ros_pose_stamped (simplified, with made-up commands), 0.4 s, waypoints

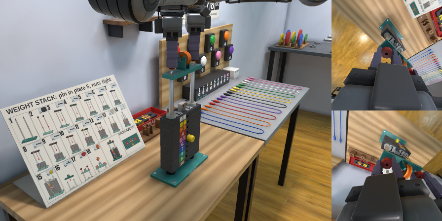R 201 -53 380, 0 0 -100, -59 81 0, 30. L 201 63 380, 0 0 -100, 59 -81 0, 30. Base. Camera -250 715 577, 54 -74 -40, -81 -59 0
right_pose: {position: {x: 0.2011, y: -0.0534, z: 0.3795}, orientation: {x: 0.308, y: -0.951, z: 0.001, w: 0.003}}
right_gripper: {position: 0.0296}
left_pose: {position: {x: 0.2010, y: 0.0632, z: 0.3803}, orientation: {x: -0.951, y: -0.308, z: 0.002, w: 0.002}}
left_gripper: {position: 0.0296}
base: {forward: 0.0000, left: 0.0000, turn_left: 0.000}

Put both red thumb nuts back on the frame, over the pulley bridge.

right_pose: {position: {x: 0.1999, y: -0.0528, z: 0.3766}, orientation: {x: 0.307, y: -0.952, z: 0.000, w: 0.002}}
right_gripper: {position: 0.0014}
left_pose: {position: {x: 0.2009, y: 0.0642, z: 0.3774}, orientation: {x: -0.952, y: -0.307, z: 0.001, w: 0.002}}
left_gripper: {position: 0.0001}
